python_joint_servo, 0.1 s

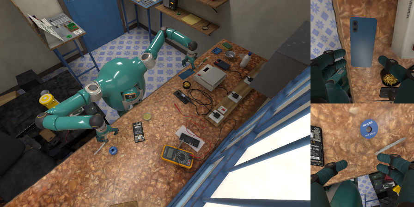R joints 96 99 -65 128 -68 93 -24, 336 -311 120, 0 0 -100, -22 -97 0, 56, tips 0 -38 136, 12 36 136, -12 36 137. L joints 111 142 -99 119 -78 93 -3, 197 555 75, -1 0 -100, 100 -3 -1, 64, tips 0 41 140, 12 -40 141, -12 -40 141. Torso joints 470. Base. Camera 803 -259 1054, -43 31 -85, 62 78 -4
right.servo_j([1.680, 1.719, -1.143, 2.226, -1.179, 1.621, -0.424])
right.gripper.move(0.056)
right.move_thumb(0.000, -0.038, 0.136)
right.move_index(0.012, 0.036, 0.136)
right.move_middle(-0.012, 0.036, 0.137)
left.servo_j([1.934, 2.472, -1.730, 2.083, -1.366, 1.617, -0.044])
left.gripper.move(0.064)
left.move_thumb(0.000, 0.041, 0.140)
left.move_index(0.012, -0.040, 0.141)
left.move_middle(-0.012, -0.040, 0.141)
torso.move(0.470)
base.move(0.000, 0.000, 0.000)

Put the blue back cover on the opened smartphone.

right.servo_j([1.682, 1.720, -1.142, 2.226, -1.178, 1.622, -0.422])
right.gripper.move(0.057)
right.move_thumb(0.000, -0.037, 0.136)
right.move_index(0.012, 0.035, 0.136)
left.servo_j([1.936, 2.477, -1.818, 2.097, -1.411, 1.541, -0.040])
left.gripper.move(0.065)
left.move_middle(-0.012, -0.041, 0.141)
